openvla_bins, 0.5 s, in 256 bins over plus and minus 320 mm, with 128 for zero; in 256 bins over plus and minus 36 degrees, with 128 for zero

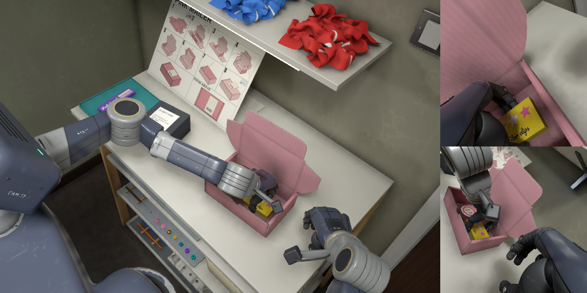R 204 199 856, -6 48 87, 3 -87 49, 32, tips 15 23 124, 24 70 126, 6 70 125, -10 40 67, -22 39 59. L 113 153 1066, -4 65 76, -66 56 -51, 50, tips 15 -13 125, 24 -78 125, 6 -78 126, -10 -43 56, -22 -41 51. Base. Camera 925, 4 -65 -76

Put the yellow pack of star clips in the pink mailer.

128 128 128 128 128 128 84 128 128 128 128 128 128 128 128 128 128 128 128 128 128 128 128 129 129 128 128 128 94 128 132 128 128 126 128 128 126 128 128 128 128 128 128 128 128 128 128
